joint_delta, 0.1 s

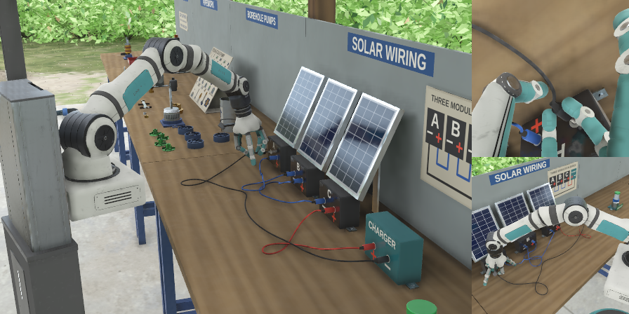R joints -24 56 63 -11 51 47, 745 268 49, 22 -7 -97, 93 -28 23, 25, tips 0 -18 145, 97 -32 141, 14 17 145, -14 17 145, -97 -31 141. Torso joints 679. Base. Camera -403 -1512 719, 49 82 -31, 85 -52 -3

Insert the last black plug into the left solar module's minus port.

R501501499500500499498t500501500i500500500m498499499r502499499l500500500 B500500500
